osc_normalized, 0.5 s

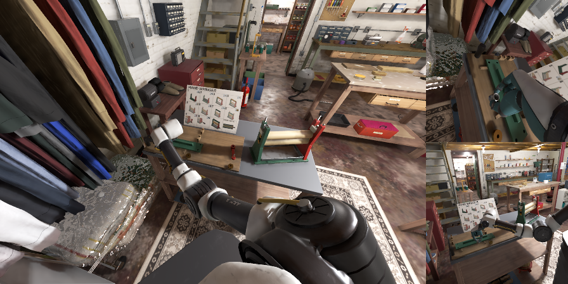R 656 -179 84, 0 0 -100, 100 -9 0, 8, tips 15 31 124, 15 63 125, 7 44 66, -10 41 59, -21 41 54. Base. Head -35 43. Camera 73 -53 674, 57 -41 -71, -57 -82 2

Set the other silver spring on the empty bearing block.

[0.022, 0.019, -0.014, -0.005, 0.004, 0.000, 1.00, 0.000, 0.000, 0.000, 0.000, 0.000, 0.000, 0.000, 0.000, 0.000, 0.000, 0.000, 0.000, 0.000, 0.000, 0.000, -0.074, -0.055, -0.003, 0.000, 0.000]
